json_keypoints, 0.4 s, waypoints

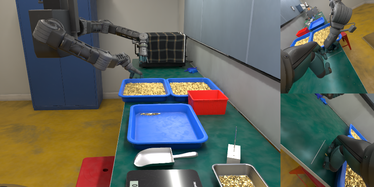R 442 252 -5, 1 -6 -100, 96 28 0, 6, tips 17 31 106, 18 61 106, 6 43 74, -10 40 66. L 451 393 112, -16 -5 -99, -24 97 -1, 5, tips 18 -33 106, 18 -62 108, 6 -44 74, -10 -40 66. Base. Camera 676 -1495 488, -11 95 -31, 99 11 -2
{"right": {"points": [440.1, 259.8, 114.9, 429.2, 248.4, -4.8, 454.6, 255.8, -4.9], "thumb": [17.4, 30.6, 106.2], "index": [18.3, 60.9, 106.5], "middle": [6.4, 43.2, 74.3], "ring": [-9.9, 40.3, 65.9]}, "left": {"points": [470.2, 399.3, 229.9, 447.6, 405.4, 111.5, 453.7, 381.4, 111.7], "thumb": [17.7, -32.9, 106.2], "index": [18.2, -61.7, 108.0], "middle": [6.1, -43.7, 74.2], "ring": [-9.9, -40.3, 65.8]}, "base": [0.0, 0.0, 0.000]}

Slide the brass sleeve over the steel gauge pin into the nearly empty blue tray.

{"right": {"points": [438.8, 258.7, 113.5, 427.1, 247.1, -6.2, 454.1, 254.9, -6.3], "thumb": [17.5, 31.6, 106.5], "index": [16.9, 65.2, 109.2], "middle": [6.4, 43.2, 74.4], "ring": [-9.9, 40.3, 66.0]}, "left": {"points": [470.5, 399.3, 229.8, 447.9, 405.4, 111.5, 454.0, 381.3, 111.7], "thumb": [17.7, -32.8, 106.2], "index": [17.7, -61.7, 107.3], "middle": [6.2, -43.6, 73.9], "ring": [-9.9, -40.2, 65.7]}, "base": [0.0, 0.1, 0.000]}
